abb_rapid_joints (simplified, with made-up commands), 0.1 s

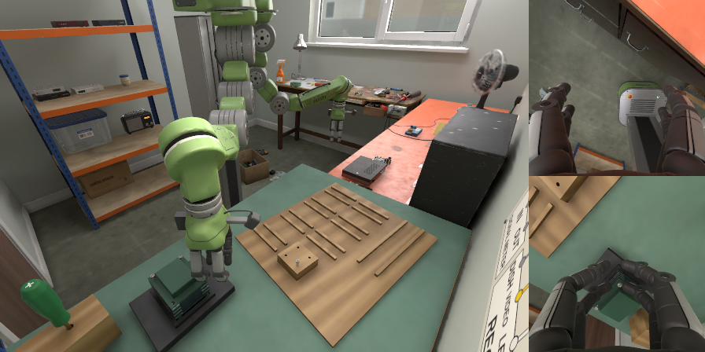R joints 80 35 32 45 121 147 121, 181 -751 973, 1 0 -100, 16 -99 0, 14, tips 19 -15 147, 18 15 147, -18 16 147, -18 -16 147. L joints 8 -13 41 83 58 -146 140, 449 250 846, 0 0 -100, 0 -100 0, 126, tips 18 74 147, 18 -74 147, -18 -74 147, -18 74 147. Torso joints 726. Base. Camera 349 -1036 1378, -19 82 -54, 98 21 -3
T_ROB_R: MoveAbsJ [79.8,34.9,32.3,45.4,120.7,147.4,121.5], v10, fine, tool0;
T_ROB_R: g_MoveTo 14.1;
T_ROB_R: Set_thumb [18.6,-15.3,146.9];
T_ROB_R: Set_index [18.4,14.7,146.6];
T_ROB_R: Set_middle [-18.4,15.7,146.6];
T_ROB_R: Set_ring [-18.4,-15.8,146.6];
T_ROB_L: MoveAbsJ [8.4,-12.7,41.4,83.0,58.3,-145.7,139.9], v10, fine, tool0;
T_ROB_L: g_MoveTo 126.1;
T_ROB_L: Set_thumb [18.4,74.0,146.6];
T_ROB_L: Set_index [18.4,-74.1,146.5];
T_ROB_L: Set_middle [-18.4,-74.1,146.5];
T_ROB_L: Set_ring [-18.4,74.1,146.5];
Set_torso [726.0];
Set_base [0.0,0.0,0.0];

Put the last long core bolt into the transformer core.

T_ROB_R: MoveAbsJ [74.4,30.4,34.9,49.1,116.9,151.8,127.2], v300, fine, tool0;
T_ROB_R: Set_thumb [18.6,-14.9,146.9];
T_ROB_R: Set_index [18.4,14.6,146.9];
T_ROB_R: Set_middle [-18.4,15.2,146.6];
T_ROB_R: Set_ring [-18.4,-15.9,146.6];
T_ROB_L: MoveAbsJ [8.4,-12.6,41.4,82.9,58.3,-145.7,139.9], v10, fine, tool0;
Set_base [0.0,0.1,0.0];
